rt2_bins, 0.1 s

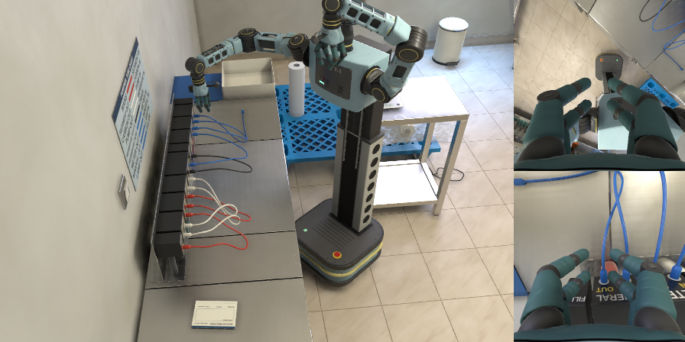R 447 -498 1064, -6 5 -100, 66 75 0, 27, tips 19 -21 131, 19 21 131, -19 21 131, -19 -21 131. L 318 155 1500, 0 0 -100, 0 -100 0, 22, tips 19 19 131, 19 -19 131, -19 -19 131, -19 19 132. Base. Camera 1431 1140 2325, -46 -59 -67, -76 65 -6

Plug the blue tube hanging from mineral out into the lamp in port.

0 108 125 127 126 127 102 196 128 128 128 128 128 128 128 128 128 128 128 128 128 128 128 128 128 128 205 128 128 128 128 128 128 128 128 128 128 128 128 128 128 128
